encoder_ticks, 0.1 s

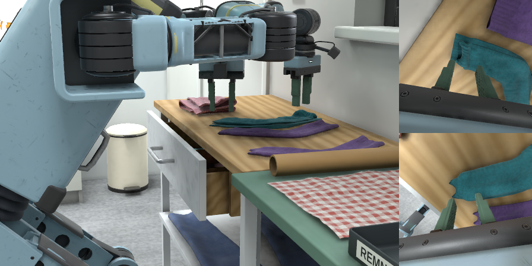R joints 125 -10 -87 87 90 -93 30, 403 141 832, 1 0 -100, 92 -40 1, 37. L joints 125 24 -86 71 89 -94 -11, 633 161 833, 0 0 -100, -84 -54 0, 39. Torso joints 286. Base. Camera -18 -1200 1085, 25 94 -22, 97 -26 0
3471,1938,1056,3035,3072,991,2390,37,3465,2324,1067,2851,3058,984,1922,39,286,0,0,2048

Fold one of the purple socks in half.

3479,2021,1066,3080,3087,983,2299,38,3474,2423,1076,2989,3072,967,1845,42,285,0,0,2048
